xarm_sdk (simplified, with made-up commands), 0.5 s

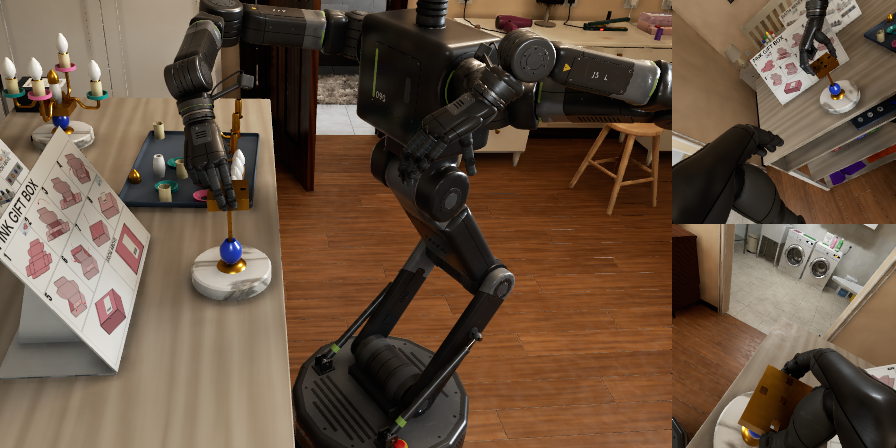R 478 43 1059, -24 10 -97, 41 91 -1, 70, tips 16 5 125, 23 90 126, 6 90 125, -10 43 56, -22 42 51. L 237 341 1184, 0 0 -100, -94 34 0, 96, tips 15 12 123, 21 -106 124, 4 -106 125, -13 -107 122, -28 -104 102. Base. Camera 906 1029 1652, -48 -70 -52, -84 54 5
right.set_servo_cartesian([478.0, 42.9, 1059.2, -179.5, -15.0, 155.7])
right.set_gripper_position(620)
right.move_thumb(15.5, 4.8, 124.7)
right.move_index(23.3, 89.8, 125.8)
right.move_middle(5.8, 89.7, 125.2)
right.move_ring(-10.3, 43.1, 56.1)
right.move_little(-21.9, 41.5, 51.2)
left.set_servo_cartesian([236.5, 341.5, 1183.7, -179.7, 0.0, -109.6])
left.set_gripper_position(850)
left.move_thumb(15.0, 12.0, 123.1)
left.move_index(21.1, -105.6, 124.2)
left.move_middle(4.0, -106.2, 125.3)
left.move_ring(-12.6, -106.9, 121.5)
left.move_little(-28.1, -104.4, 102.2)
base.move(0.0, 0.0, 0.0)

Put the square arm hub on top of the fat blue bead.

right.set_servo_cartesian([477.8, 43.1, 1049.5, -179.5, -15.0, 156.2])
right.set_gripper_position(492)
right.move_thumb(17.7, 38.0, 120.6)
right.move_index(22.5, 73.5, 124.8)
right.move_middle(5.6, 71.8, 122.3)
right.move_ring(-10.7, 42.7, 55.5)
right.move_little(-21.5, 41.5, 51.2)
left.set_servo_cartesian([236.5, 341.4, 1183.8, -179.7, 0.0, -109.6])
base.move(0.0, -0.1, 0.0)
